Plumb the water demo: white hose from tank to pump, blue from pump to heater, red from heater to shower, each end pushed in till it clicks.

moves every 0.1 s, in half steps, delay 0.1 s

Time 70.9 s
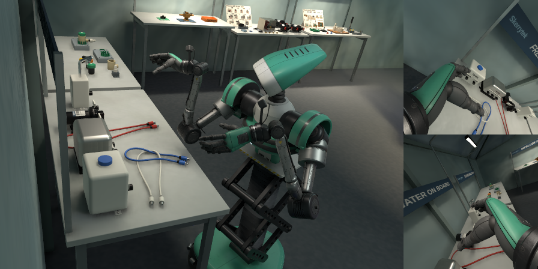C528 R463628636408537486475474593096t515488623i521606624m504606625r487607622l472604602e512701628 L530648528428531562559482578096t515512623i521394624m504394625r487393622l472396602e623702510

hold
Rm500498500
Ri498500500m500481499r500489501l500498501
Ri496500500m500456485r500458494l502476507
Ri495500500m502445462r502437467l506446496
Rm502460457r503450448l507439468
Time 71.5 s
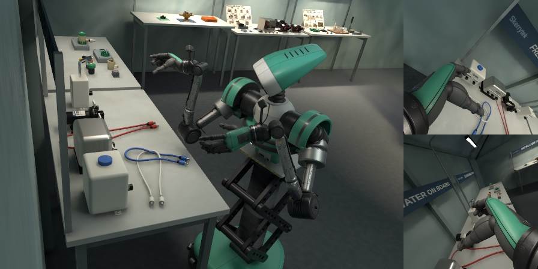C528 R463628636408537486475474593085t515488623i518605624m504571617r487576620l473588608e512701628 L530648528428531562559482578096t515512623i521394624m504394625r487393622l472396602e623702510

Ri498500500m502483470r502478457l505462455
Rm501496487l501489465
Rm500499494l500500486
Rm500500495r500500498l501500496
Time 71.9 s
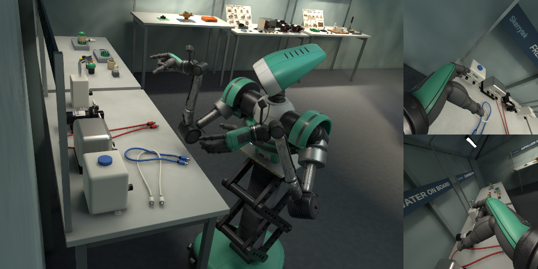C528 R463628636408537486475474593072t515488623i515605624m506544578r490540570l478538564e512701628 L530648528428531562560482578096t515512623i521394624m504394625r487393622l472396602e623702510

Rr500500498l501500498 B500499494
Rr500500498 B498498480
Rr500500498 B497496462
Rl500501499 B496495448
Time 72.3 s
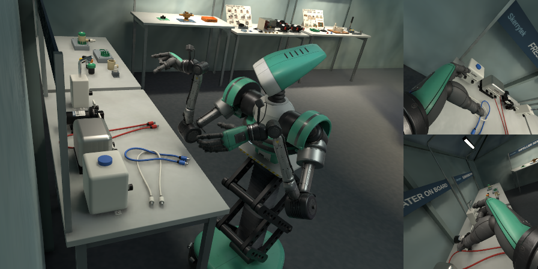C528 R464628644407537491481474595072t515488623i515605624m506544574r490539568l479538561e513701634 L526648533431531566564482575096t515512623i521394624m504394625r487393622l472396602e617702510

B495494440
Rr500501499 B494494439
Rl500501499 B495494445
R503498499 B497496459
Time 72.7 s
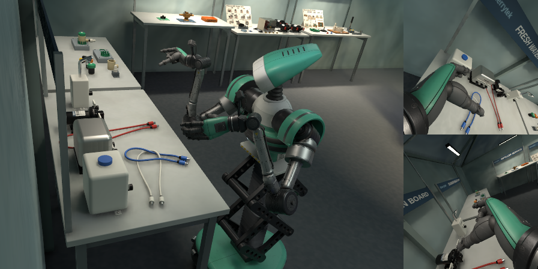C528 R470628670407537505495474596072t515488623i515606624m506544574r490540567l479539560e516701650 L514648551442531576574482564096t515512623i521394624m504394625r487393622l472396602e603702513

B499498478
hold
hold
hold
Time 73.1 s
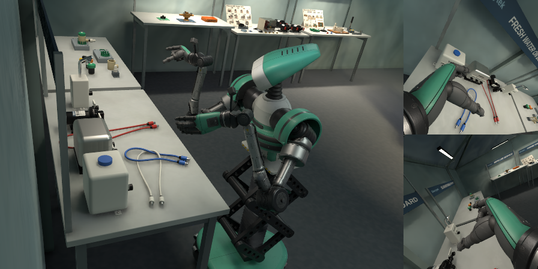C528 R473628679408537510501474597072t515488623i515606624m506544574r490540566l479539559e519701658 L510648557447531579578482560096t515512623i521394624m504394625r487393622l472396602e595702515

hold
hold
hold
hold
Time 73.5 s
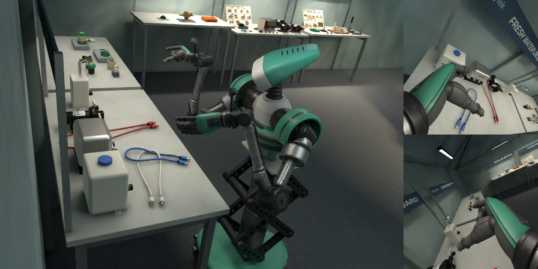C528 R473628679408537510501474597072t515488623i515606624m506544574r490540566l479539559e519701658 L510648557447531579578482560096t515512623i521394624m504394625r487393622l472396602e595702515

hold
hold
R501496506499504504500
R501492513499508509500
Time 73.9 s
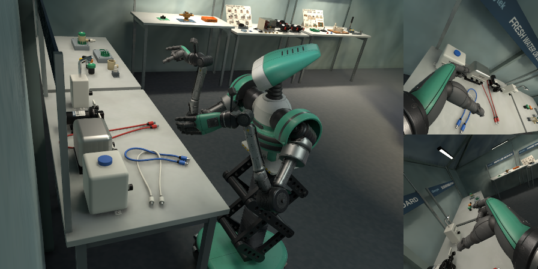C528 R473627679407536511501474597072t515488623i515606624m506544574r490540566l479539559e519701658 L510648557447531579578482560096t515512623i521394624m504394625r487393622l472396602e595702515

R500486517500514514500
R503478524500518522500
R504472529501522527500e501506530
R506466533503524534500e503506538
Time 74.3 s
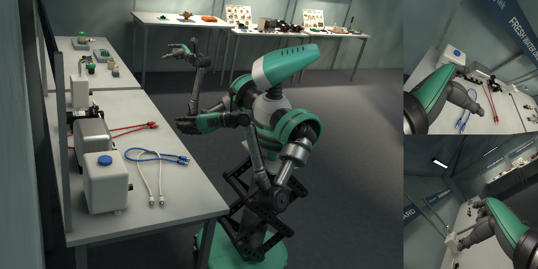C528 R473623684405522523517476595072t515488623i515606624m506544574r490540566l479539559e519703662 L510648557447531579578482560096t515512623i521394624m504394625r487393622l472396602e595702515

R509458533506526541500e505508542
R516450530510526548500e507508546
R520444521516526555500e509506550
R524438511522522559500
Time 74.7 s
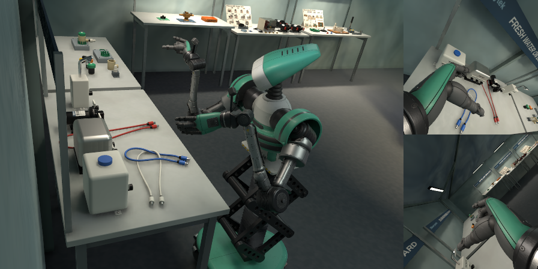C528 R476613690408494539539479589072t515488623i515606624m506544574r490540566l479539559e520704669 L510648557447531579578482560096t515512623i521394624m504394625r487393622l472396602e595702515

R524434497530516562500
R525434481539508563500
R524438461547500562500e517500563
R519446440554490559500e518498561
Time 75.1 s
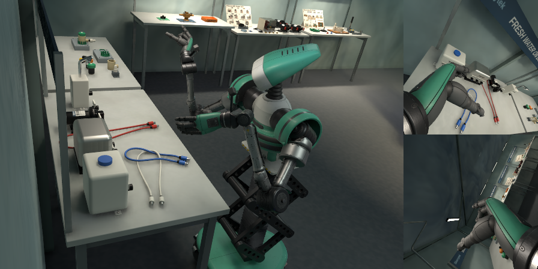C528 R481597689426446540557480580072t515488623i515606624m506544574r490540566l479539559e522704681 L510648557447531579578482560096t515512623i521394624m504394625r487393622l472396602e595702515

R511456420561482552500e519492564
R501472406570474543500e521488568
R489492396575466532500e526484569
R480514389578460517500e528482568
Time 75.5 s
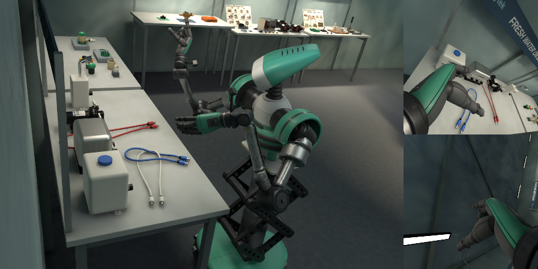C528 R483588666451414489553460575072t515488623i515606624m506544574r490540566l479539559e527702698 L510648557447531579578482560096t515512623i521394624m504394625r487393622l472396602e595702515

R472538386579456501500e532482566
R465564388579454484500e538484565
R461588395576454467500e543484561
R462608408572456452500e547482559
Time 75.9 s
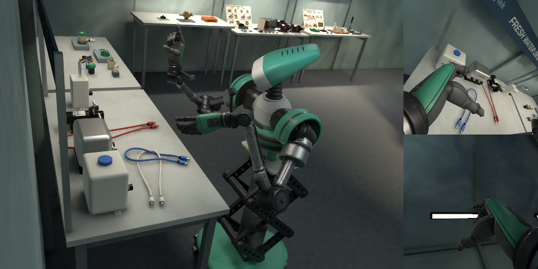C528 R477602641458441432525420554072t515488623i515606624m506544574r490540566l479539559e534698710 L510648557447531579578482560096t515512623i521394624m504394625r487393622l472396602e595702515

R463624423565462441500e548480557
R464632439558470433500e546476553
R466632455550480430500e540474547
R469628471542490429500e535470541
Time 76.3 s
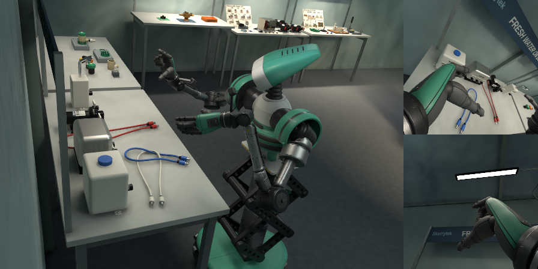C528 R470627627461488409481404520072t515488623i515606624m506544574r490540566l479539559e541695719 L510648557447531579578482560096t515512623i521394624m504394625r487393622l472396602e595702515

R474624485535498432500e529470535
R479612495529502437500e524470529
R481598506523508445500e517470524
R486586510519512452500e514472522
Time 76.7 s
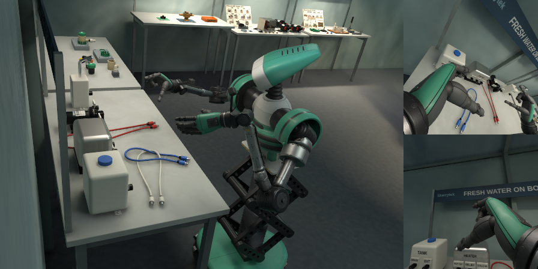C528 R464656625467531411435424498072t515488623i515606624m506544574r490540566l479539559e549688727 L510648557447531579578482560096t515512623i521394624m504394625r487393622l472396602e595702515

R489572512516514460500e510476517
R491556513512512469500e506480512
R494542513509510477500e504482508
R496530509506508485500e503488507
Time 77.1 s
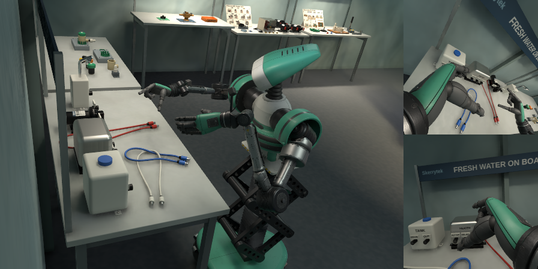C528 R462669627469545416419441498072t515488623i515606624m506544574r490540566l479539559e550685729 L510648557447531579578482560096t515512623i521394624m504394625r487393622l472396602e595702515

R498516506504506491500e501492503
R499508502e499496502
hold
hold
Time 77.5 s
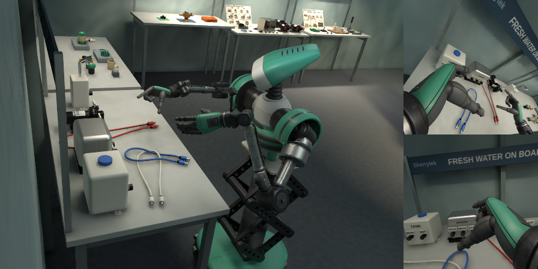C528 R462673628469549418416446500072t515488623i515606624m506544574r490540566l479539559e551683730 L510648557447531579578482560096t515512623i521394624m504394625r487393622l472396602e595702515

hold
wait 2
R499516497501508496500t500505501i500496501 L511508476498494499500
R496532495502516489500t500510502i500490502 L525518449496486495500
R496540492503522485500t500511501i500489501 L534526429496476492500
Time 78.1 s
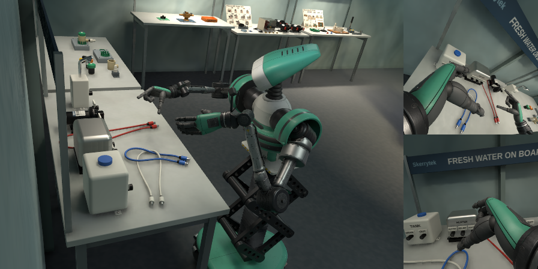C528 R462674628468549419415447501070t515489623i515604624m506544574r490540566l479539559e551685730 L511648555446531578577482561096t515512623i521394624m504394625r487393622l472396602e596702515

R497540491504526481500t500513500i500487500 L540530421495470489500
R498540492504528481500t500510500i500489500 L539530422494468488500
R497538493502530480500t500511500i500488500 L538528427492466487500
R496536495503530478500t500512500i500488500 L535526432493464485500
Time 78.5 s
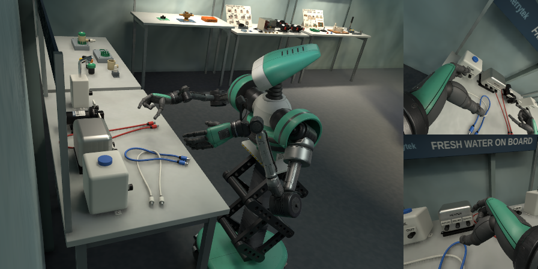C528 R461684627460557428411459518044t515506625i515586625m506544574r490540566l479539559e548697722 L519655537432540562559480578096t515512623i521394624m504394625r487393622l472396602e611703510

R495534494501528477500t500511500i500488500 L533524435496464485500
R495536494500528478500t500510500i500490500e473522462 L531524434497466486500
R495536494500530478500t500508500i500495500e472526456 L531524434497466486500
R496536492499530477500t500502499i500495499e474528453 L532526432499464484500
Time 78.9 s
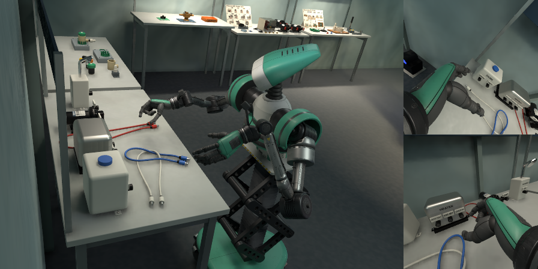C528 R459691626456563436410472534026t515517625i516573626m506544574r490540566l479539559e544701716 L525660524424548545539478589096t515512623i521394624m504394625r487393622l472396602e617702508

R496536492496528478500t501517496i502480495m500500498r500500498l500500498 L532528432499464484500
R493538493496528478500t500502500i500499500m500500501r500500499l500499500 L534528426500464486500
R493542493496528478500t501512498i501491498m500500499r500500499l500500499 L536530420502466487500
R492544490496526481500t499494501i498510502m500500501r500500501l501500501 L538532417502470487500
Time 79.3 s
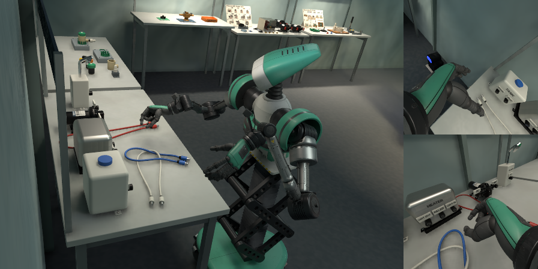C528 R458699625454569444416487553008t516529623i517560623m506543573r490540565l478539558e539707705 L532666509421556524512476596096t515512623i521394624m504394625r487393622l472396602e623700507

R492546490495522482500 L537532418502474489500
R491544489496516488500 L533528428500484493500
R491542489497510493500t500497501 L525522442
R495526494 L515512467
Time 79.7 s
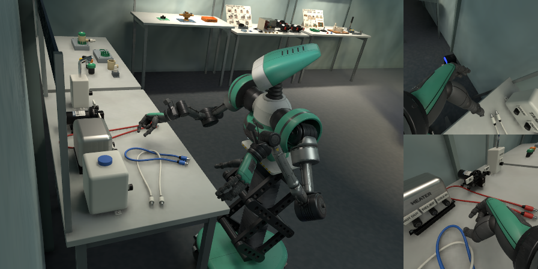C528 R457709623454573449425499566017t515524624i515569625m506543574r490540566l479539559e538712696 L539673492422562511493474596096t515512623i521394624m504394625r487393622l472396602e630702509

L506504487500498500500
hold
hold
hold
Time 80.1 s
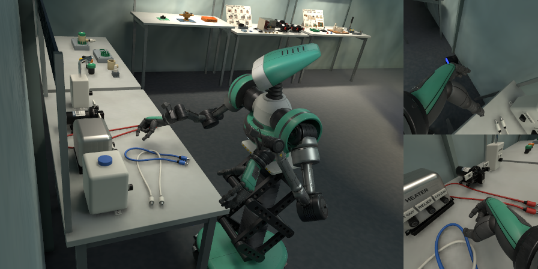C528 R456712622454573450426500567019t515523624i515570625m506543574r490540566l479539559e538713695 L541675487422562510492474596096t515512623i521394624m504394625r487393622l472396602e632703510

hold
R484512484500502500500t500503500i500499500e489500485
R468526468500504500500t501510498i501492498m500500499r500500499l500500499e481504465
R462536459500506500500t500502500i500498500m500500501r500500499l500500501e480508455
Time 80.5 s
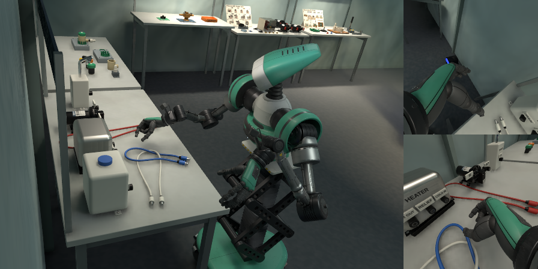C528 R453715619453573450427500568014t515527624i515568625m506543574r490540566l479539559e536713691 L541674487422562510492474596096t515512623i521394624m504394625r487393622l472396602e632703510

R463538462500508500500t500506499i500495499m500500499l500499500e486508454
R472538471t501514496i502488497m500500497r500500497l500500498e492506465
R482536480t500501500i500499500m500501500r500500501l501500500
R490534490t499493502i499505502m500500502l500500501
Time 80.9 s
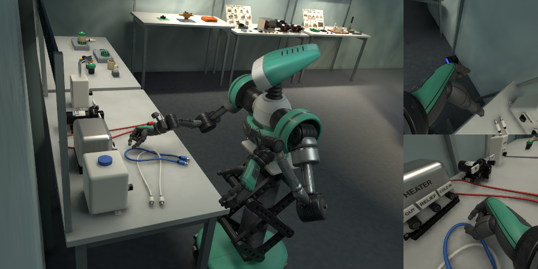C528 R446723612452573452430500571000t516537622i517559623m506544572r490540564l479539558e534715684 L541675487422562510492474596096t515512623i521394624m504394625r487393622l472396602e632703510

R493526495m500500502r500500502
R498516499t500494501i499504501m500500501
hold
R501500498
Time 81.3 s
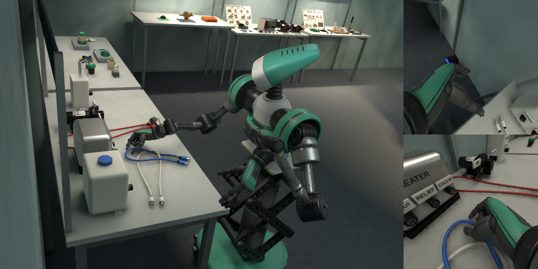C528 R446727612452573452430500571014t515526625i515567626m506544574r490540566l478539560e535716683 L541675487422562510492474596096t515512623i521394624m504394625r487393622l472396602e632703510

hold
Rt500504500i500496500
Rt500506500i500494500
hold
